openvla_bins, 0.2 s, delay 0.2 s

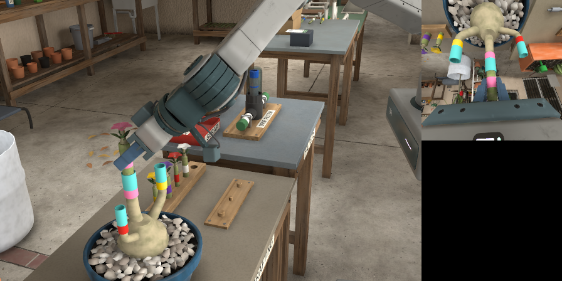R -151 33 775, -68 54 50, -30 42 -86, 20. Base. Camera 620, -4 -91 -42

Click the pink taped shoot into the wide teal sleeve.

128 128 128 128 128 128 80 128 128 128
